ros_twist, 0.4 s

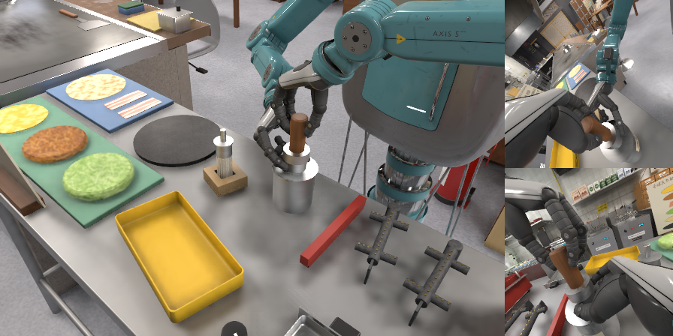R 438 -7 99, 5 90 -42, 100 -6 0, 21, tips 15 23 124, 15 72 125, 6 45 62. L 439 -2 179, 0 0 -100, -17 99 0, 23, tips 15 -27 124, 24 -64 126, 6 -65 125. Base. Camera 864 415 544, -48 -62 -62, -79 61 1

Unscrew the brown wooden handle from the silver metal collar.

right_twist: {linear: {x: 0.000, y: 0.000, z: 0.000}, angular: {x: 0.00, y: 0.00, z: 0.00}}
right_gripper: {position: 0.006}
right_thumb: {thumb_x: 0.000, thumb_y: 0.000, thumb_z: 0.000}
right_index: {index_x: 0.000, index_y: 0.000, index_z: 0.000}
right_middle: {middle_x: 0.000, middle_y: 0.000, middle_z: 0.000}
left_twist: {linear: {x: -0.002, y: 0.002, z: -0.002}, angular: {x: 0.00, y: 0.01, z: 1.39}}
left_gripper: {position: 0.008}
left_thumb: {thumb_x: 0.000, thumb_y: 0.000, thumb_z: 0.000}
left_index: {index_x: 0.000, index_y: 0.000, index_z: 0.000}
left_middle: {middle_x: 0.000, middle_y: 0.000, middle_z: 0.000}
cmd_vel: {linear: {x: 0.000, y: 0.000}, angular: {z: 0.000}}
